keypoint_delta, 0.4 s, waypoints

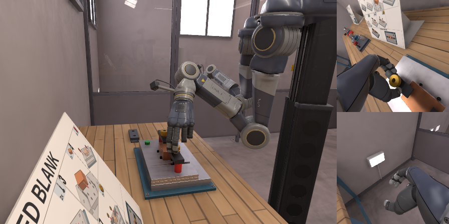R 98 274 1374, -45 79 -43, -69 0 72, 42, tips 15 18 124, 24 75 125, 6 75 125, -10 40 66, -21 39 59. L 27 282 626, 0 100 0, 17 0 98, 38, tips 15 -20 124, 24 -73 126, 7 -74 125, -10 -40 66, -21 -39 59. Base. Camera 1212, 1 27 96, 100 -3 0

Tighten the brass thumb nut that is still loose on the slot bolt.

R499499499505501497499502504t500500500i500500500r500500500l499500500 L500501500498499489502500511t500494500i500507500m500504500r500500500l500500500 B500500499
